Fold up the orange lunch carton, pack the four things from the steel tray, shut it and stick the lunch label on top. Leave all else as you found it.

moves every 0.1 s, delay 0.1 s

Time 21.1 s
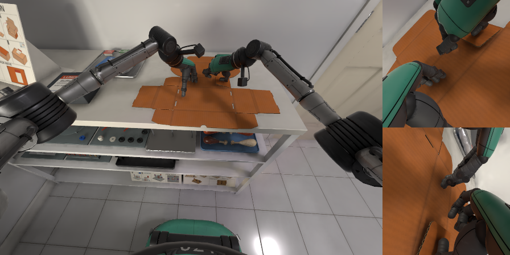C552 R525590387501588547404488525021t516522606i517572608m506543574r490540566l479539559e580560285 L496587372507599491460495408096t515512623i521394624m504393625r487393622l472396602e423550295 E503543

R517481501t501502500i500497500
R529483502t500501500i500498499
R536489503499500500500t500506499i501493498m500500498r500500498l500501498 Lm500494499
R528496504497497498500t501512497i502489496m500500497r500500497l500500497
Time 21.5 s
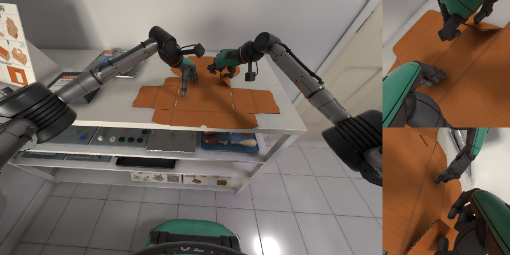C552 R534584387501588547404488525018t517524606i517570607m506543574r490540566l479539559e585558284 L496587372507599491460495408096t515512623i521394624m504393625r487393622l472396602e423550295 E503543

R515500505495494496500t502517494i503484493m500500497r500500497 L500507501
R507502505494493495500t502515494i503487494m500500497r500500497l501500498 L500492501
R505502505494493495500t501512496i501491497m500500497r500500497l501501498 L500478501
R506501503495492495500t501509498i501493499m500500497r500500497l501501498 L501478501m500501500
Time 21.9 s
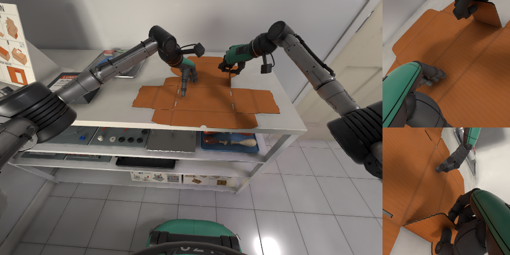C552 R540582387502591542402494518000t518538601i520556602m506544569r490540562l479539556e581551287 L496585371506599489460493409096t515512623i521394624m504388625r487393622l472396602e424548295 E503543

R506501501496493495500i501492498m500500497r500500497l500500498 Lm500505501
R504501501497496497500t502509496i502489496m500500497r500500497l500500498 L500498500m500505501
Rt501510495i502487494m500500497l500500498
Rt501512494i502487493m500501498r500501498l500501498 Lm500502500
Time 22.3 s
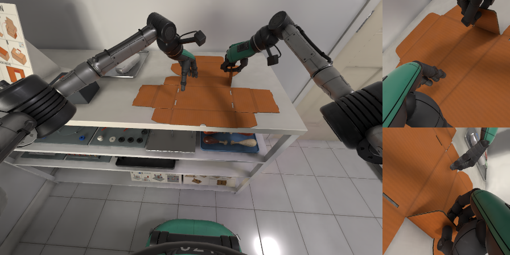C552 R542582388503593537400500510000t518540603i519556604m506544565r491540559l479540553e576547290 L496581371506599488460492409096t515512623i521394624m504392625r487393622l472396602e425547296 E503543

Rt502513493i503486493m500501498
Rt502514493i503486492r499501499
Rr499501499l500501499
L500501501
L500502501
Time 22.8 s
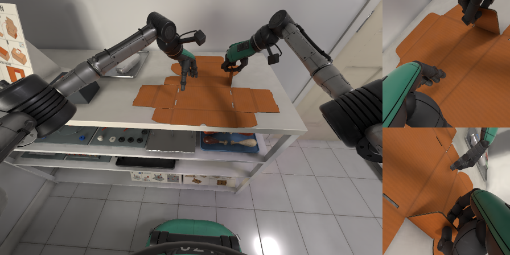C552 R542582388503593537400500510000t518540604i519555606m506545563r490541557l478541551e576547290 L496581372506599488460492409096t515512623i521394624m504394625r487393622l472396602e425547296 E503543

Rt502514492i503486491r500502499
hold
hold
R494504493500499500500 L498500494501508500500t500496501i500505501m500505500r500505500l500503502
R487504485500498500500 L496500487501515499500e485501495
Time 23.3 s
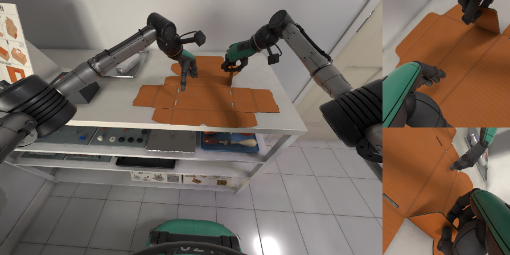C552 R542581388503593537400500509000t518540604i519555606m506545563r490543556l478542551e577548289 L496581371506599488459492409096t515512623i521394624m504394625r488393622l472396602e423547295 E503543

R482504477500497500500 L494500483502518499500t500494501i500505501m500505500r500505500l500503502
R479503472500496500500i503485489 L494499483502518499500t500494501m500501500r500503500l500503501
R476502469499496500500 L494499483502518500500t500488502i500506501m500502500l500502501
R474501468e515512489 L495500483502518500500t499500500i500501500
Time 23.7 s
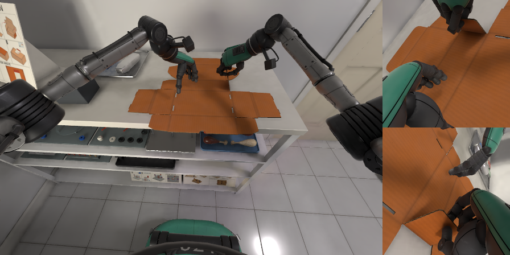C552 R535582379502593538400500505000t518540604i519555606m506545563r490543556l478542551e583553286 L494581365504599490439494421091t515505624i521400626m504399625r488399622l472400604e418548293 E503543

R475501469500499501500e515510489 L495500483502518499500t500503499
R476502471500499501500 L494500483501518499500
R479502474 L494500483501518499500
R483502478 L494499483502518500500t500501500i500499500
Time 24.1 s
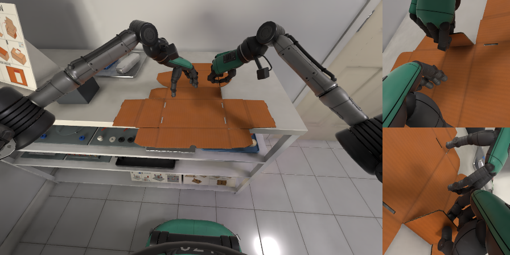C552 R524582365501593538400500503000t518540604i519555606m506545563r490543556l478542551e589558281 L491581357502600493418497443089t515505624i521402626m504400625r488400622l472400605e412550290 E503543

R490502487 L494500483502518500500
R496501495 L494500483501518499500
Rt502513493i503485488 L494500483501518499500
L494500483502518500500
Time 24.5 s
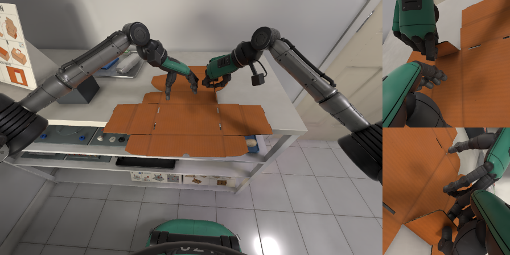C552 R521582361501593537400500502000t518540604i519555606m506545563r490543556l478542551e590559280 L489581350501600495406499467090t515506624i521401626m504400625r488400622l472400605e408552287 E503543

L495499483502518500500
L495499484502518500500
L494500483501518500500e495499498
L494500484501517499500e495499498
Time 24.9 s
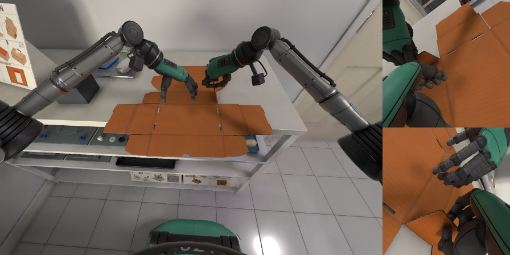C552 R521582361501593537400500502000t518540604i519555606m506545563r490543556l478542551e590559280 L486581343500600499400500493090t515506624i521401626m504400625r488400622l472400605e406552286 E503543

L496500490501511499500
L498500497500504500500
hold
hold
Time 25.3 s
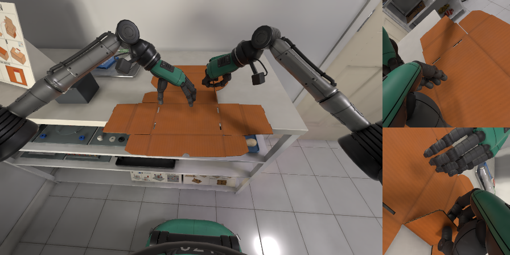C552 R521582360501593537400500502000t518540604i519555606m506545563r490543556l478542551e590559280 L485580339500600500400500506090t515506624i521401626m504400625r488400622l472400605e406552285 E503543

R500501498500502500500 L506500498
R501501497500504500500 L512500497
R502501496500505500500 L513499497
R503502496500504501500t502513494i503484487 L511499497
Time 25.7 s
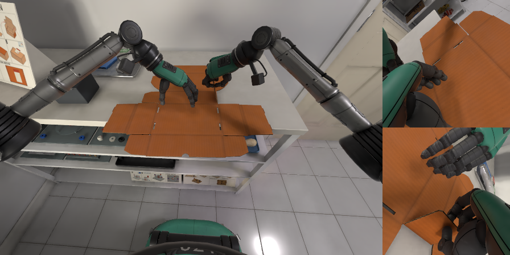C552 R521582360503593537400501506000t517540604i519555606m506545563r490543556l478542551e591559279 L488581338500600500400500506090t515506624i521401626m504400625r488400622l472400605e408552287 E503543

hold
R500502498
hold
L500500500
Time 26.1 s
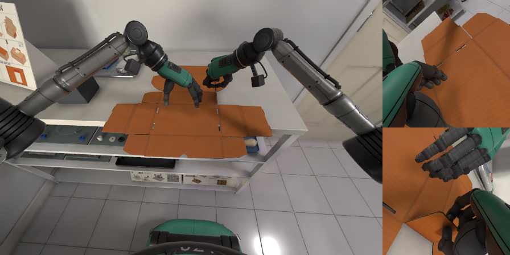C552 R522582359503593537400500508000t517540604i520555606m506545563r490543556l478542551e592560278 L490580338500600500400500506090t515506624i521401626m504400625r488400622l472400605e408552287 E503543

hold
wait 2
L500499499
hold
Rt503512494i503484486
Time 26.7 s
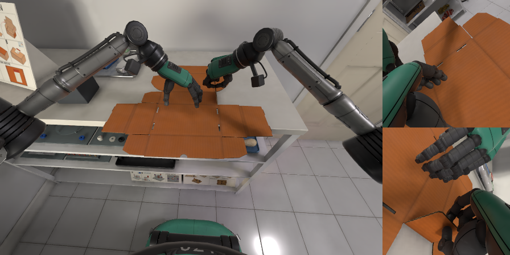C552 R522582359503593537400500509000t517540604i520555606m506545563r490543556l478542551e592560278 L490580338500600500400500506090t515506624i521401626m504400625r488400622l472400605e408553287 E503543

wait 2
Rt502510497i502485491
Rt503502508i500496506m500497512r500499502l500500501
Rt499482519i497521520m499504537r500494523l502494512
R501504500t498459519i498541518m498539558r498515556l502498538
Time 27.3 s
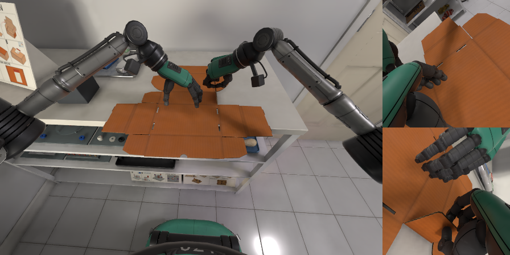C552 R521581359503593537400500508000t518540610i519554611m506542570r490542557l478541552e592560278 L490580338500600500400500506090t515506624i521401626m504400625r488400622l472400605e408553287 E503543

Rt496453510i502549508m497556550r496556562l498527554
Rt499466500i502530499m499551524r497561541l489564539
Rt500483497i503508498m501534505r500544511l491560515
Ri502501499m501519499r501516499l497534497
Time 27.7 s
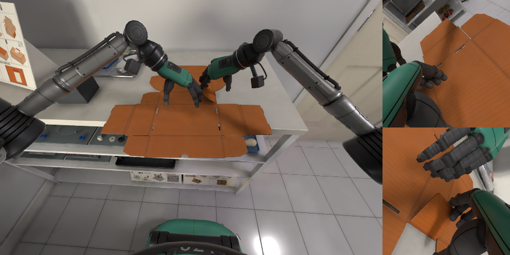C552 R522582359503593537400500509092t515492624i520606624m504592626r487592624l473580609e592560278 L490580338500600500400500506090t515506624i521401626m504400625r488400622l472400605e408552287 E503543

Ri502501500m501518497r500512498l501511495
Rm500511499l501507496
R500497500i500499501m500501500l500504498 L501497500
R500490500m500495501l500501500e496493498 L500490500e505498498
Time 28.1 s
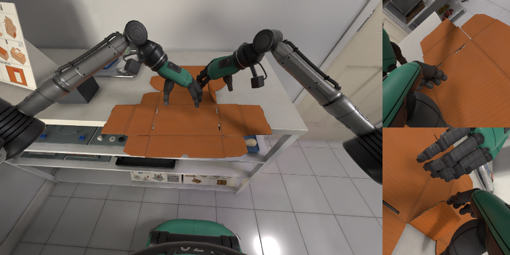C552 R522582359503593537400500509096t516488623i522608623m504612624r487606622l472603603e592560278 L490580338500600500400500506090t515506624i521401626m504400625r488400622l472400605e408552287 E503543

R500482499501500500500l500500501e493487496 L500482499501500500500e508494495
R500475498l500501499e492481495 L500476498e509488494
R500474498e492480497 L500474498e509486495
R500474500e492480498 L500475500e509484496
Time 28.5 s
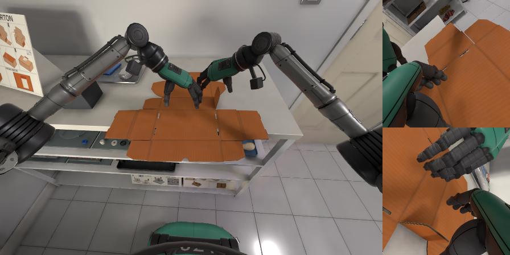C550 R522582362503593538400500509096t516488623i522606624m504607625r487607622l472602604e589561280 L490580341500600501400500506090t515506624i521401626m504400625r488400622l472400605e412556288 E503543

R501478501e493480497 L501478501e508483496
R500480500e494480497 L500480501e506482496
R500481500e494480497 L500481500e505482496
R500482499e494481497 L500481499e505483496
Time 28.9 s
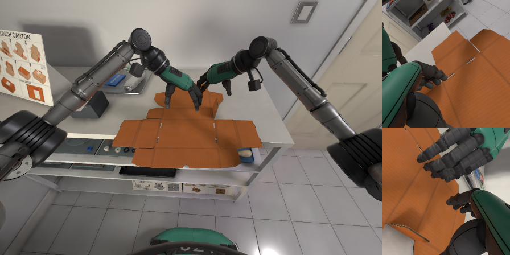C548 R522582366503593538400500509096t516488623i522606624m504607625r487607622l473601604e587563282 L491580344500600500400500506090t515506624i521401626m504400625r488400622l472400605e415559290 E503543

R499481499e494480497 L500480499e506483496
R500480500e494479497 L500480500e506482496
R500479500e494478497 L500479500e506481496
R500479500e494478498 L500478500e507481497
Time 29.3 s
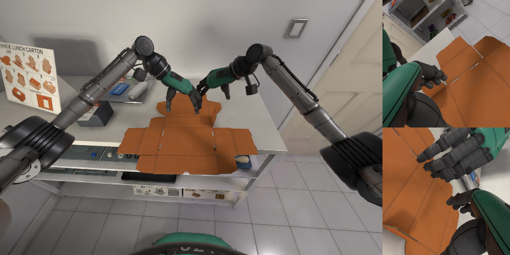C546 R522584369503593538400500509096t516488623i522606624m504607625r487607622l473601604e585564284 L491582348500600500400500506090t515506624i521401626m504400625r488400622l472400605e418561292 E503543

R500480500e493480498 L501480500e507482497
R500484500e493482497 L500484500e507484496
R500490500499500500500e494487497 L500490500e506489496
R500497500e496495499 L500497500499500500500e505497498
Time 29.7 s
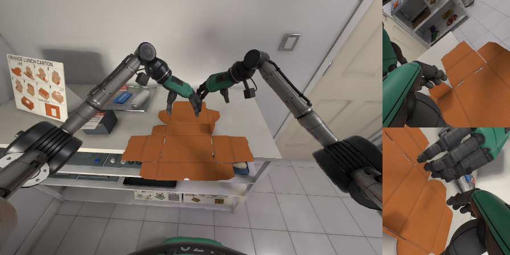C545 R522586372503593537400500509096t516488623i522606624m504607625r487607622l473601604e582567285 L491584350500600500400500506090t515506624i521401626m504400625r488400622l472400605e421565293 E503543

hold
hold
hold
hold
